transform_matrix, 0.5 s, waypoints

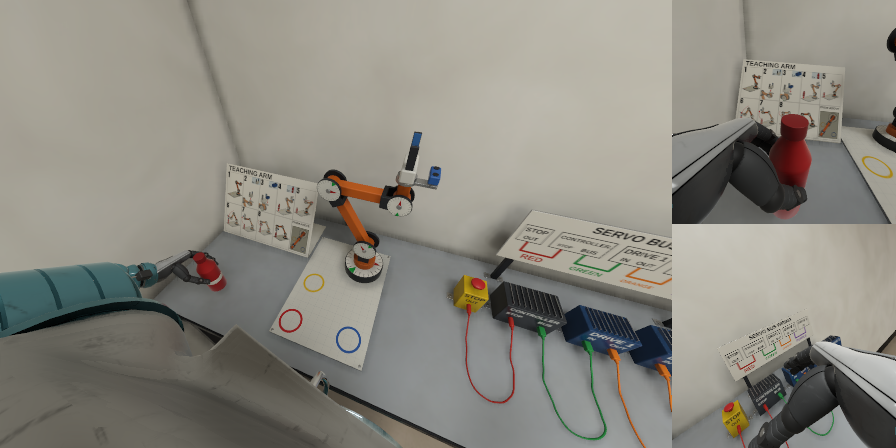R 323 -333 322, 61 62 -49, 73 -68 4, 96, tips 15 -12 123, 21 106 124, 4 106 125. L 217 582 144, 40 -58 -71, -82 -57 0, 46, tips 15 -16 124, 21 -76 125, 4 -77 125. Base. Head 32 44. Camera 91 43 735, 61 38 -70, 53 -85 0
right matrix: 0.308 0.729 0.612 0.323 0.385 -0.683 0.620 -0.333 0.870 0.044 -0.491 0.322; gripper: 0.096; thumb: 0.015 -0.012 0.123; index: 0.021 0.106 0.124; middle: 0.004 0.106 0.125
left matrix: 0.404 -0.821 0.403 0.217 -0.583 -0.571 -0.578 0.582 0.705 -0.001 -0.710 0.144; gripper: 0.046; thumb: 0.015 -0.016 0.124; index: 0.021 -0.076 0.125; middle: 0.004 -0.077 0.125
base: 0.000 0.000 0.000
head: 0.556 0.775

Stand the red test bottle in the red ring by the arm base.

left matrix: 0.301 -0.905 0.300 0.228 -0.622 -0.425 -0.658 0.571 0.723 0.011 -0.691 0.185; gripper: 0.031; thumb: 0.020 -0.054 0.112; index: 0.020 -0.050 0.118; middle: 0.004 -0.063 0.121
